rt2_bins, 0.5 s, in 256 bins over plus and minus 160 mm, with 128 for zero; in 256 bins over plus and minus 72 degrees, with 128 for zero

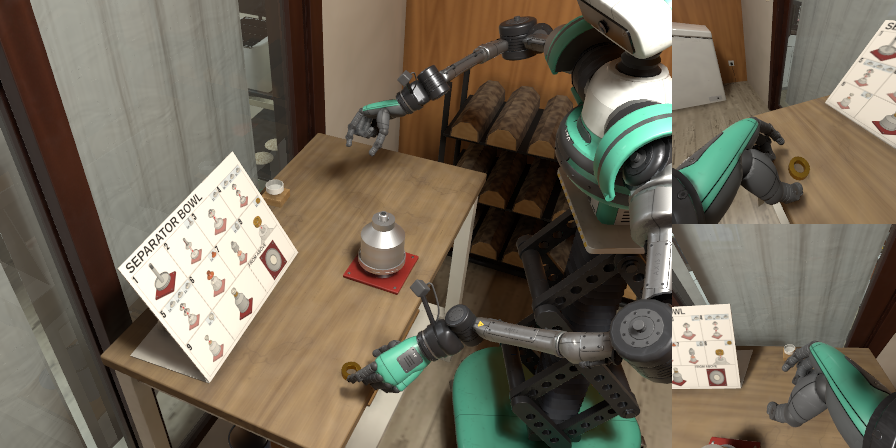R 518 -202 1034, 37 52 -77, 82 -58 0, 34, tips 16 13 124, 16 80 126, 6 43 74, -10 40 66, -21 39 59. L 496 308 853, 55 -42 -72, -61 -79 0, 43, tips 15 -7 124, 15 -86 125, 6 -44 74, -10 -40 66, -21 -39 60. Base. Camera 493 1097 1846, 5 -78 -63, -100 -6 -2

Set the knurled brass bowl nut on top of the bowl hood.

0 128 128 128 128 128 128 165 128 128 128 128 128 128 128 128 128 128 128 128 128 128 128 137 121 119 128 128 128 160 127 124 128 127 132 128 128 128 128 128 128 128 128 128 128 128 128 128
